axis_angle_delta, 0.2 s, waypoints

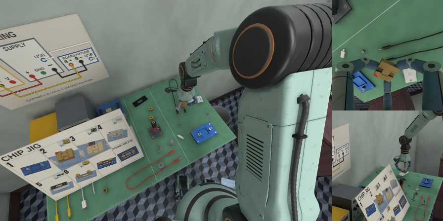R 441 176 85, -1 -1 -100, 89 -46 -1, 43, tips 0 -29 132, 26 14 132, -26 14 132. Base. Camera 38 219 709, 49 7 -87, 13 -99 0

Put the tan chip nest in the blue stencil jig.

position: -1.8 -2.1 0.1; rotation: -0.03 -0.01 -1.00 18.0; gripper: 2.9; thumb: 0.0 0.5 -0.2; index: -1.1 -0.4 -0.6; middle: 1.0 -0.4 -0.5
base: 0.0 0.0 0.0
